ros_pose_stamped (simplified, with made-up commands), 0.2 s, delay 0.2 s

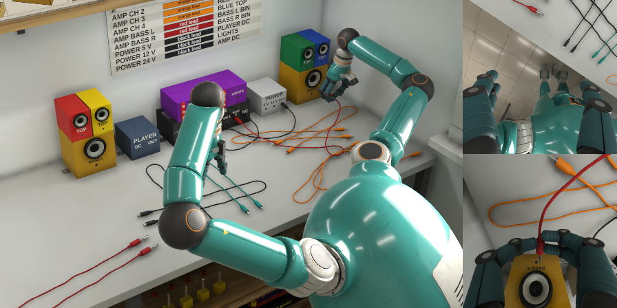R 371 -688 67, 16 -6 -99, 42 91 2, 5, tips 0 -12 130, 12 10 130, -12 11 131. L 372 167 258, 0 0 -100, 0 -100 0, 126, tips 0 75 145, 12 -74 147, -12 -74 147. Base. Camera -269 1308 1231, 38 -74 -56, -89 -46 2
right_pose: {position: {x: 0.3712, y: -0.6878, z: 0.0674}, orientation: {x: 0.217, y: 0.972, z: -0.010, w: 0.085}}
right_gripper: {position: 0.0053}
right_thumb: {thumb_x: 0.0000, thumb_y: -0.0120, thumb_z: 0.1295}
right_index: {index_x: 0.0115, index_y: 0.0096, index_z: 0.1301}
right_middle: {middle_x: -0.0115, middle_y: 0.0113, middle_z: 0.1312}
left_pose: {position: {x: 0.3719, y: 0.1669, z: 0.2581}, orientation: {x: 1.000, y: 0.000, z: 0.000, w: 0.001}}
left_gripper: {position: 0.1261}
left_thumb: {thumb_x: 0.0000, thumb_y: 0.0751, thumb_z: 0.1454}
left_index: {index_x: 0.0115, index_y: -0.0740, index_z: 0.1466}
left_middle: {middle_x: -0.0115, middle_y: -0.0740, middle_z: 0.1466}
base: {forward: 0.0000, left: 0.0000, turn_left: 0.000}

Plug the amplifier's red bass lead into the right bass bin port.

right_pose: {position: {x: 0.4013, y: -0.7127, z: 0.0245}, orientation: {x: 0.228, y: 0.970, z: -0.015, w: 0.087}}
right_gripper: {position: 0.0000}
right_thumb: {thumb_x: 0.0000, thumb_y: 0.0014, thumb_z: 0.1205}
right_index: {index_x: 0.0115, index_y: 0.0002, index_z: 0.1246}
right_middle: {middle_x: -0.0115, middle_y: -0.0012, middle_z: 0.1246}
left_pose: {position: {x: 0.3722, y: 0.1666, z: 0.2578}, orientation: {x: 1.000, y: 0.000, z: 0.000, w: 0.000}}
base: {forward: 0.0001, left: 0.0000, turn_left: 0.000}
